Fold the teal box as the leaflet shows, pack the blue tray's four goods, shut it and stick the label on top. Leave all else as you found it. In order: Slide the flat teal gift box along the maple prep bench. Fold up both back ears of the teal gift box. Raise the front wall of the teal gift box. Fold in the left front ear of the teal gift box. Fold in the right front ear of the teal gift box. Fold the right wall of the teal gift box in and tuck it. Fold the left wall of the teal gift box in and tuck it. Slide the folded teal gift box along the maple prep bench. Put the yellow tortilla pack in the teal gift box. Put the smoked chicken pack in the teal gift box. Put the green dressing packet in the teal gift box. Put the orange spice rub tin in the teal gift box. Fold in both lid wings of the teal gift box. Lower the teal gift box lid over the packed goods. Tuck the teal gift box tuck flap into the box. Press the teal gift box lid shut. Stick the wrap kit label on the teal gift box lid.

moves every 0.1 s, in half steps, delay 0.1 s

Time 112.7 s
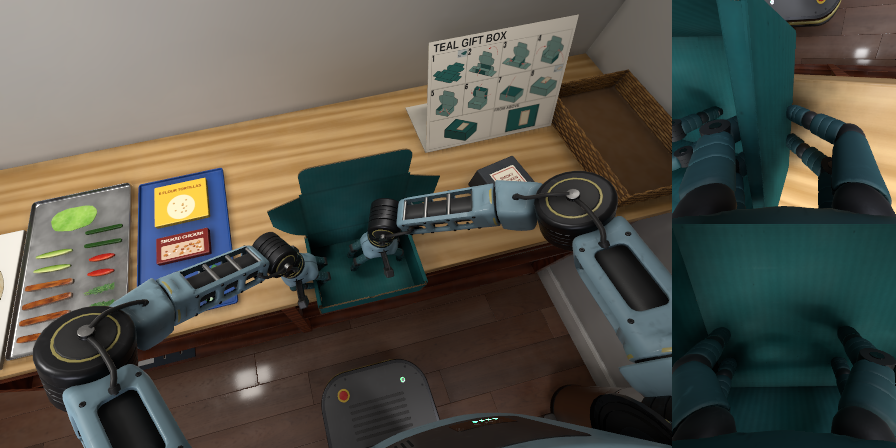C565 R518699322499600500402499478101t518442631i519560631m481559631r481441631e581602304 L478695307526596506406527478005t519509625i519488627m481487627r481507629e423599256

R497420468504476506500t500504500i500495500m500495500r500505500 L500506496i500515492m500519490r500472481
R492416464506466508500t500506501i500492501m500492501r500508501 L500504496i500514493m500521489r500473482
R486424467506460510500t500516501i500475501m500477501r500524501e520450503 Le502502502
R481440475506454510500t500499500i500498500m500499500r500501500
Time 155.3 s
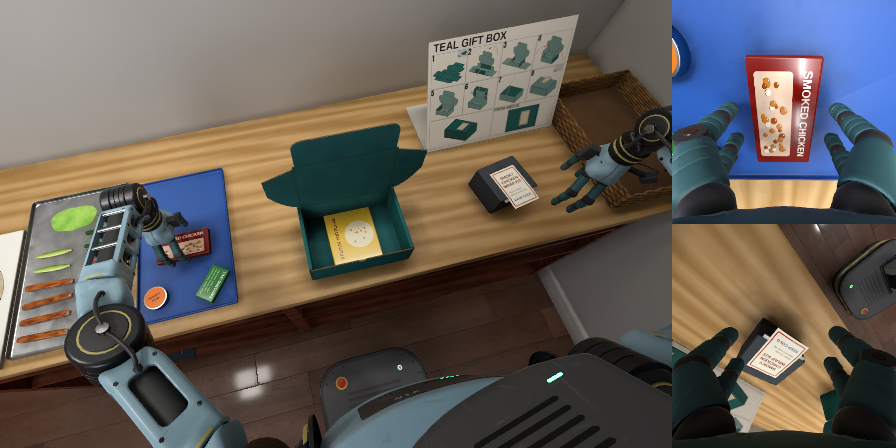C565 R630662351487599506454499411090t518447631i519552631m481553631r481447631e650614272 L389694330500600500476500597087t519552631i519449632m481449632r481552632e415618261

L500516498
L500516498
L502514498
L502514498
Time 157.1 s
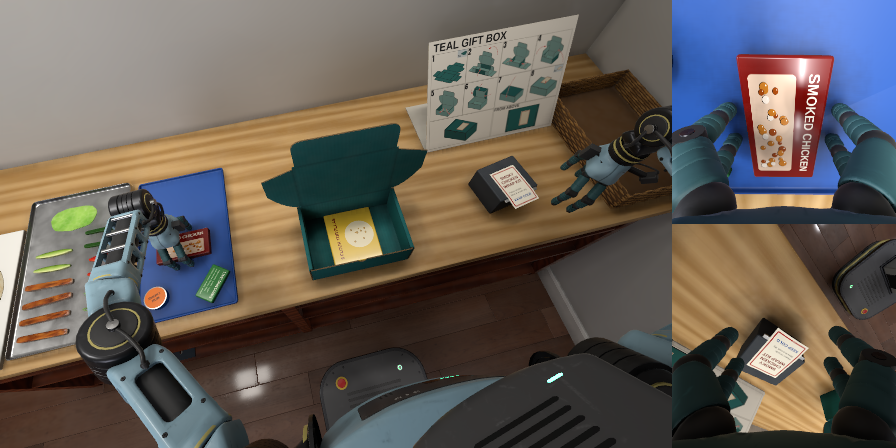C565 R630662351487599506454499411090t518447631i519552631m481553631r481447631e650614272 L389698330500600500476500597092t519554631i519446631m481446631r481554631e416621262

Lt500487500m500512500r500489500
Lt500494500i500512500m500512500r500488500
Lt500497500i500505500m500505500r500494500
Lt500493500i500510500m500510500r500490500
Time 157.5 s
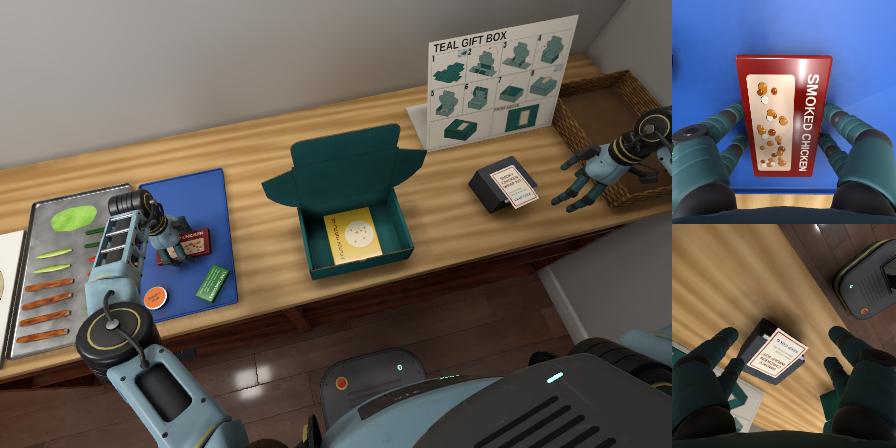C565 R630662351487599506454499411090t518447631i519552631m481553631r481447631e650614272 L389698330500600500476500597071t519543631i519456631m481456631r481543631e416621262

Lt500488500i500516500m500516500r500484500
hold
Li500516499
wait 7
L500498498
L500486498
L502472498
L506452498
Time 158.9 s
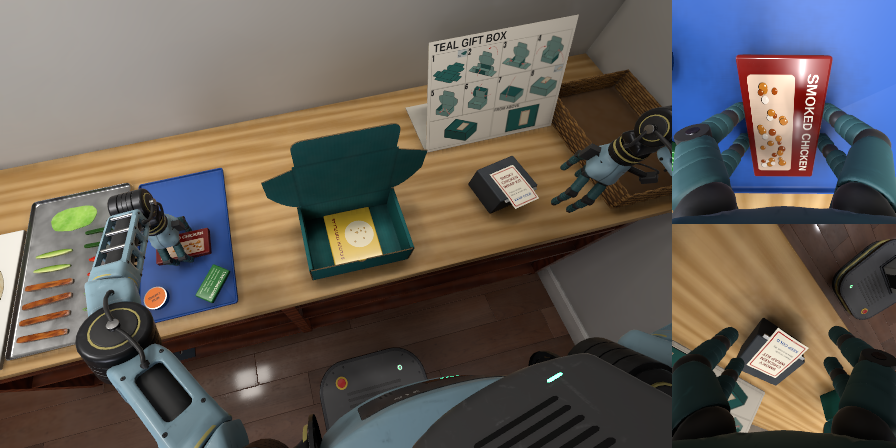C565 R630662351487599506454499411090t518447631i519552631m481553631r481447631e650614272 L389697330500600500476500597069t519542631i519457631m481457631r481542632e416620261

Re498498506 L516438495e489460486
L542432492
L570436489
L596444488
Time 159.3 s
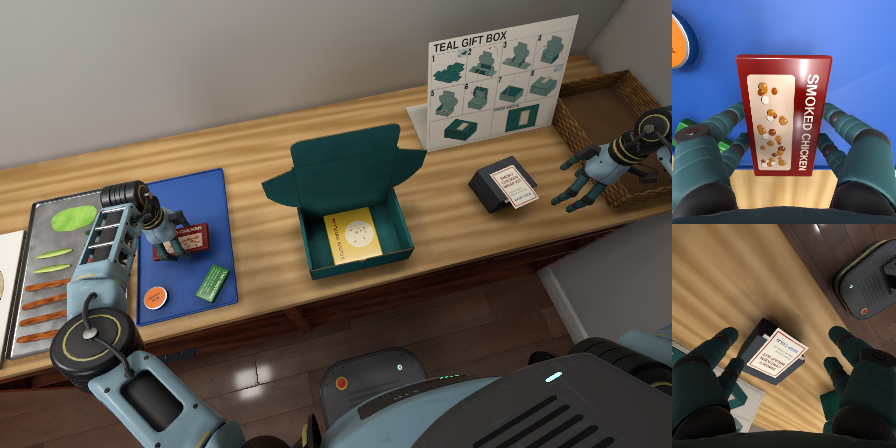C565 R630662351488599506454499411090t518447631i519552631m481553631r481447631e650614272 L394687330500600500476500597069t519542631i519457631m481457631r481542632e413613257

L613452485500502500500
L623456484
L627460484
L629464484
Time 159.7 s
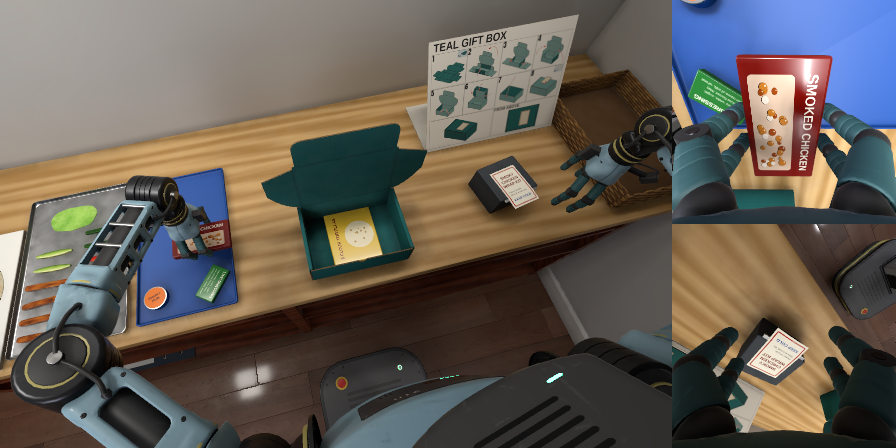C565 R630662351487599506454499411090t518447631i519552631m481553631r481447631e650614272 L417678327499600501477499597069t519542631i519457631m481457631r481542632e410607252

L629468484
L629472486e515476519
L629476486498502498500e521474527
L631482486
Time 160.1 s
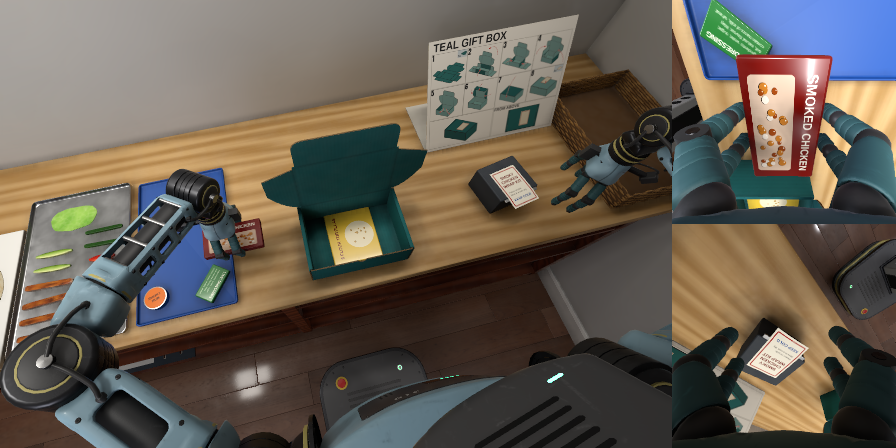C565 R630662351488599506454499411090t518447631i519552631m481553631r481447631e650614272 L438674325499600500477499597069t519542631i519457631m481457631r481542632e412603254

L633488486
L634490490
L632492494
L632494502
